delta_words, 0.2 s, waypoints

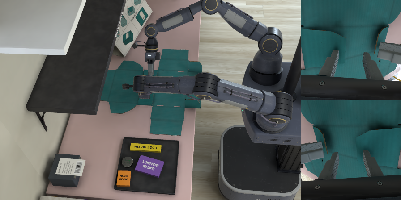R -99 1365 1244, -7 82 -57, 11 57 81, 46. L -113 1365 1146, 8 82 57, 11 -57 81, 46. Base. Camera 1412, -6 78 62, 100 7 0

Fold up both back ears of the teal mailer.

R left 1 down 8 near 1 tipaway 0 open 1 L down 9 away 1 tipaway 0 open 1 B500500500
